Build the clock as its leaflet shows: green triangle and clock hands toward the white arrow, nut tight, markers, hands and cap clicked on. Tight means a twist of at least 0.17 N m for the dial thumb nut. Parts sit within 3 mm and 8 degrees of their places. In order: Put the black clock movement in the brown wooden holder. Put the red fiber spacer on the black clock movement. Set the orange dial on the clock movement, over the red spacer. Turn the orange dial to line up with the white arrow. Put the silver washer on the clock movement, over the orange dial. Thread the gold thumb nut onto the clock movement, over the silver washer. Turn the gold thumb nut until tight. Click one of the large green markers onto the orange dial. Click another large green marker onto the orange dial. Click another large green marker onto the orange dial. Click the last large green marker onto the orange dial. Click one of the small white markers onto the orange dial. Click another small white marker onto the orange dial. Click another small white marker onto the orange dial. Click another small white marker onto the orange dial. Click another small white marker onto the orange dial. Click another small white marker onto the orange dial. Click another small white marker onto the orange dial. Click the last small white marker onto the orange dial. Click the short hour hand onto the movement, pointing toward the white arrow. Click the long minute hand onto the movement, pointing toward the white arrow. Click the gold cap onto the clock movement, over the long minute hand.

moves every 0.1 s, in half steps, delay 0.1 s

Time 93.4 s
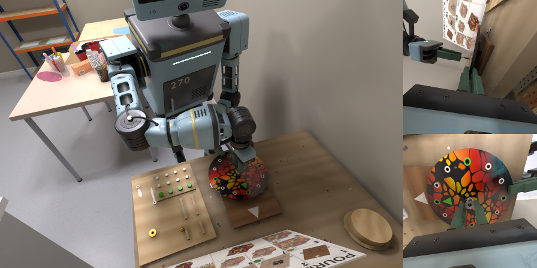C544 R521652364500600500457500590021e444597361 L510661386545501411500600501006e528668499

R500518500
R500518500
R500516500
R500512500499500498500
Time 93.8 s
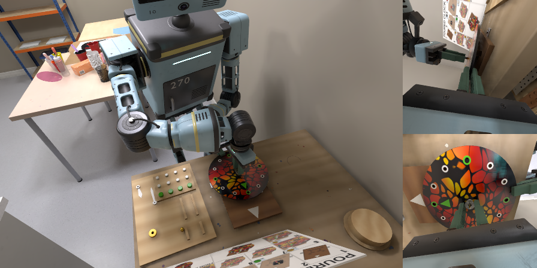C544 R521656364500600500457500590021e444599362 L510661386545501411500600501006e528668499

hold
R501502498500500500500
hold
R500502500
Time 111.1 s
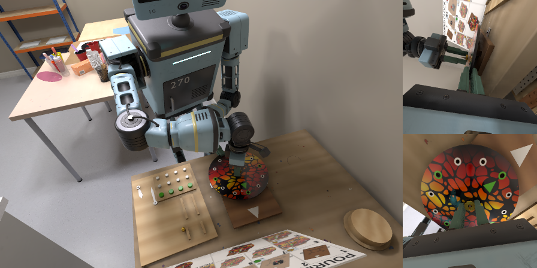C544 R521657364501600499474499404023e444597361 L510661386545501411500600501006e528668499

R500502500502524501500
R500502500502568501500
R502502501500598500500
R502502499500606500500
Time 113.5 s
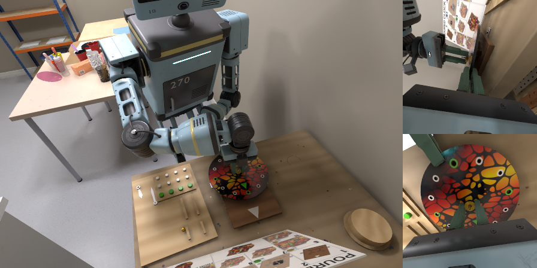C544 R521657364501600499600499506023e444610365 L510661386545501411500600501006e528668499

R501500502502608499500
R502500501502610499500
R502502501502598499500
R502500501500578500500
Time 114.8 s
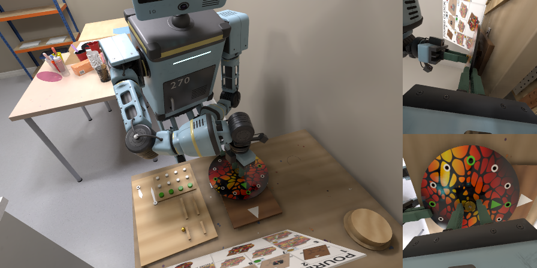C544 R521657364501600499550499413033e445615367 L510661386545501411500600501006e528668499

R498502499500476500500
R498502499500432500500
R499500498500402500500
R501498498500394500500
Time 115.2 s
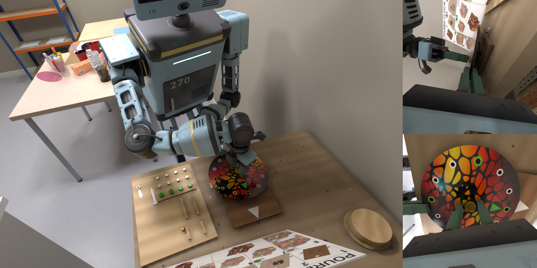C544 R521658364501600499568499427033e445614366 L510661386545501411500600501006e528668499

R500500500500392500500
R500500500498390499500
R501500498498390499500
R500500500499392502500
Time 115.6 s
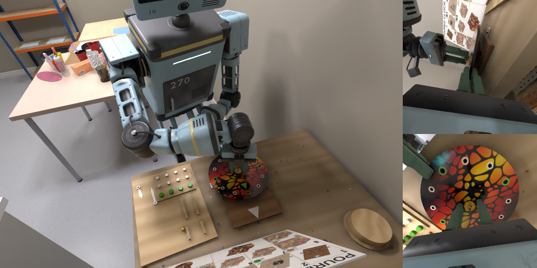C544 R521657364501600500600499499033e444610364 L510661386545501411500600501006e528668499

R501500498499392502500
R500500500500392500500
R501500498498390499500
R500500500500390500500
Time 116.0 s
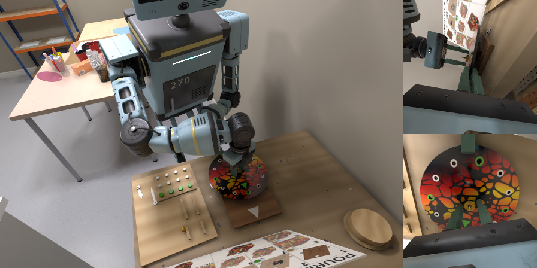C544 R521657364501600500570500572033e444606363 L510661386545501411500600501006e528668499

R500500500500392500500
R501500498500392500500
R500500500500390500500
R500500500498392499500
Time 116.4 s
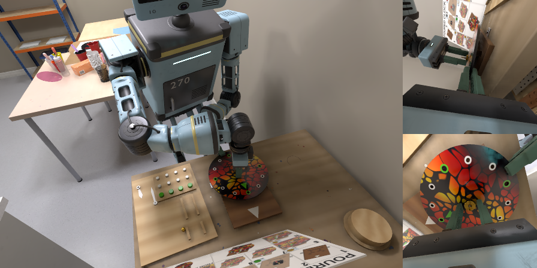C544 R521657364501600500495500600033e444603363 L510661386545501411500600501006e528668499

R500500500498392499500
R500500500499392502500
R500500500499390502500
R500500500500390500500
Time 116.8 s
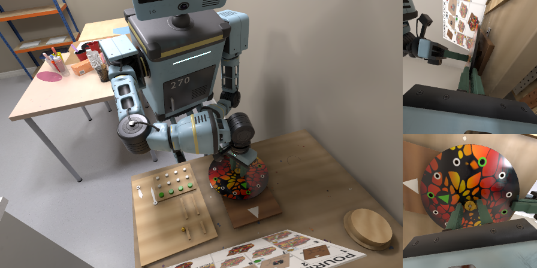C544 R521657364501600500424501565033e444601362 L510661386545501411500600501006e528668499

R500500500500392500500
R500502500500392500500
R500500500500402500500
R501500498498422499500
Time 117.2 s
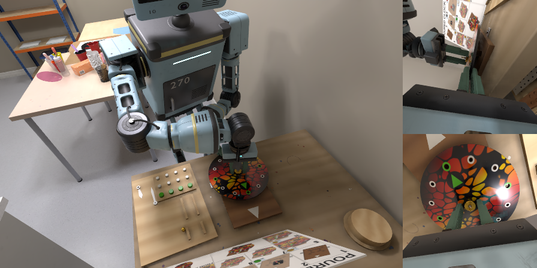C544 R521658364501600500401501489033e444599362 L510661386545501411500600501006e528668499

R500500500498448499486
R500500500499476502500
hold
hold
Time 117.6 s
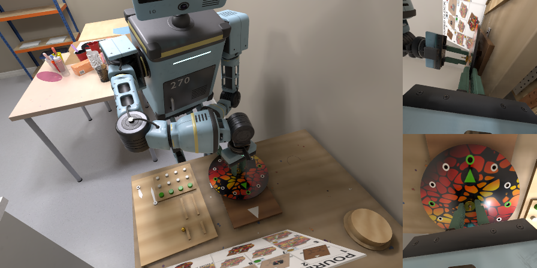C544 R521657364501600499413500450023e444598362 L510661386545501411500600501006e528668499

R502500501501526498500
R502500501501568498500
R502500501500598500500
R502500501502608501500
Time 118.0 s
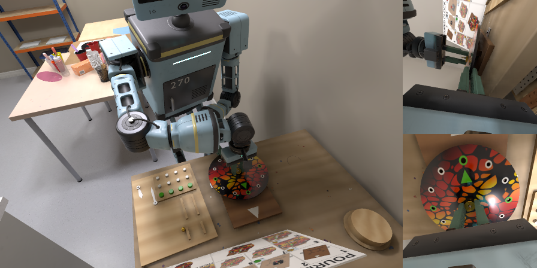C544 R521657364501600499404501471023e444599362 L510661386545501411500600501006e528668499

R501500498501610498500
R501500498501610498500
R500500500501608498500
R502500501501608498500
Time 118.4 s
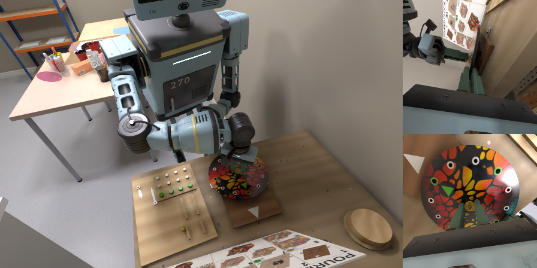C544 R521657364500600500414501550023e444601362 L510661386545501411500600501006e528668499

R502500501501610498500
R500500500501610498500
R500500500501608498500
R500500500502608499500
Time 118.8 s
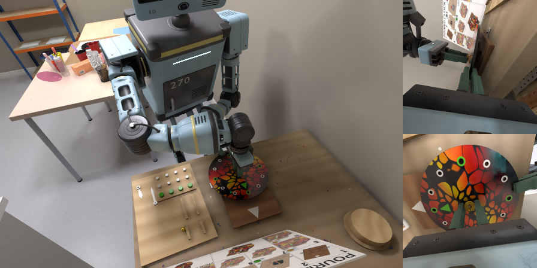C544 R521658364501600499477501597023e444603363 L510661386545501411500600501006e528668499

R500500500502610499500
R502500501500610500500
R502500501500608500500
R500500500502608499500
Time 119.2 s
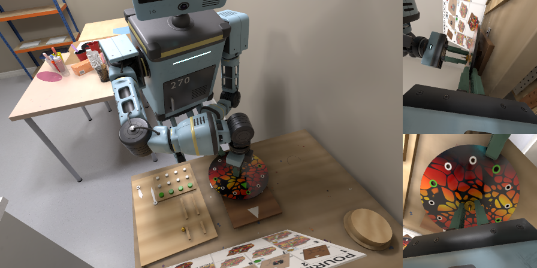C544 R521658364501600499555500583023e444606363 L510661386545501411500600501006e528668499

R499500502502608499500
R499500502500610500500
R501500502500610500500
R502500501501608498500
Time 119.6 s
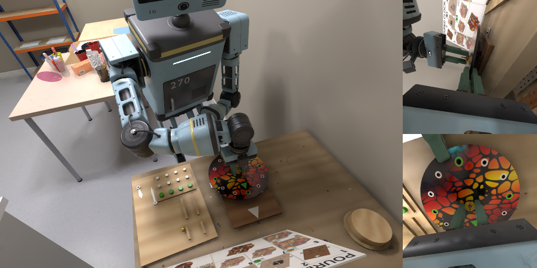C544 R521658364501600499599499517023e444609364 L510661386545501411500600501006e528668499

R502500501502608499500
R502500501502610499500
R502500501501598498500
R502500501500578500500
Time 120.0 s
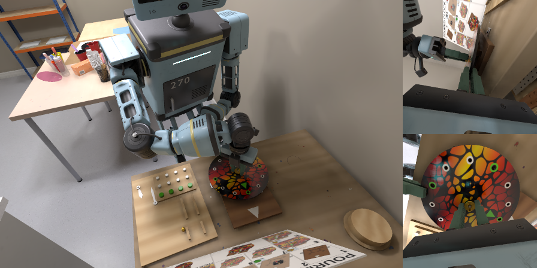C544 R521658364501600500580499440023e444613366 L510661386545501411500600501006e528668499

R502500501500552500500
hold
R502500501501504498500
hold
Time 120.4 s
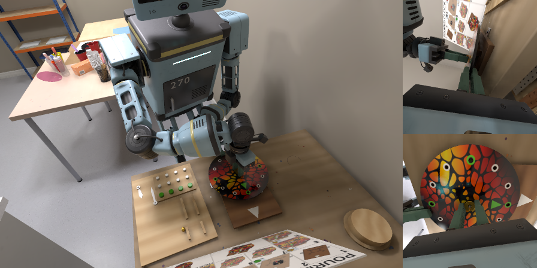C544 R521658364501600499550499413023e445615367 L510661386545501411500600501006e528668499

hold
R502500501500500500510
hold
hold
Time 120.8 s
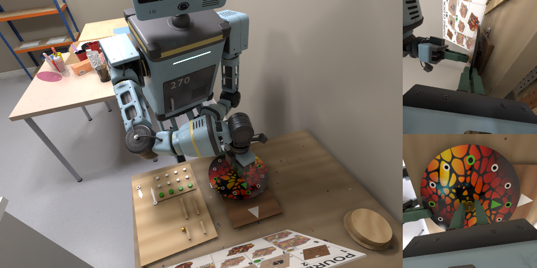C544 R521658364501600499549499413026e445615367 L510661386545501411500600501006e528668499

hold
R498502499500476500500
R498502499500432500500
R498500499500402500500
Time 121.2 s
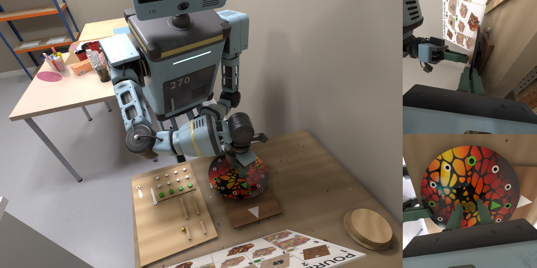C544 R521658364501600499555499417033e445615367 L510661386545501411500600501006e528668499

R501498498500392500500
R501500498500392500500
R498500499498392501500
R498500499498390499500
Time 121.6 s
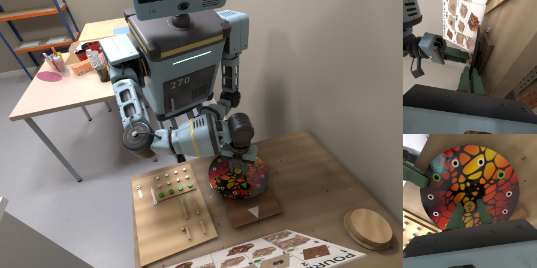C544 R521658364501600500598499478033e444611365 L510661386545501411500600501006e528668499

R500500500500390500500
R501500498500392500500
R502500499500392500500
R501500498498392499500
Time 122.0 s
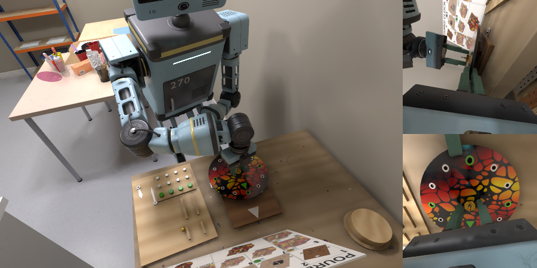C544 R521658364501600500582499557033e444608364 L510661386545501411500600501006e528668499

R500500500498390499500
R500500500499390502500
R502500499499392502500
R500500500500392500500
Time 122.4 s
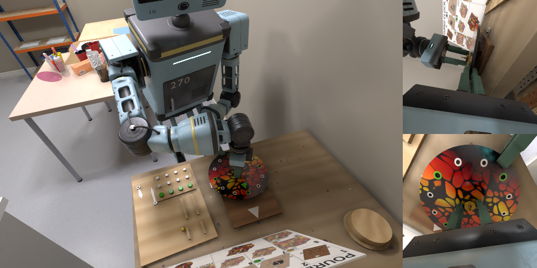C544 R521658364501600500515500599033e444604363 L510661386545501411500600501006e528668499

R500500500500392500500
R500500500498392499500
R502500501500390500500
R500500500500390500500
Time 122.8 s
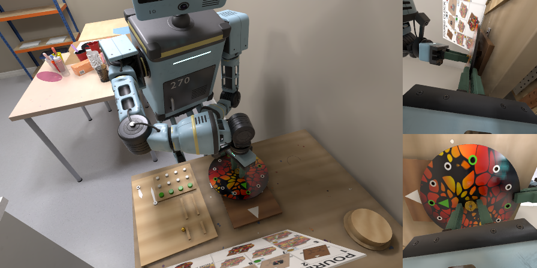C544 R521658364501600499439501579033e444602362 L510661386545501411500600501006e528668499

R500500500500392500500
R500500500498392499500
R500500500498392501500
R500500500499402502500
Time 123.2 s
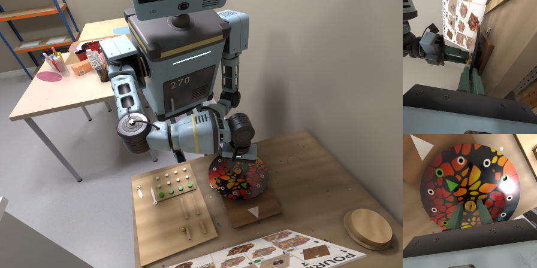C544 R521658364501600500400501509033e444600362 L510661386545501411500600501006e528668499

R500500500500420500500
R500500500500448500483
R500500500500478500500
hold
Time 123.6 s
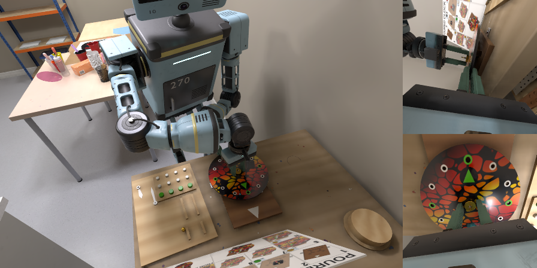C544 R521658364501600500412501452023e444598362 L510661386545501411500600501006e528668499

R500500500500500500500
R500500500500526500500
R501500498500570500504
R501500498500602500500
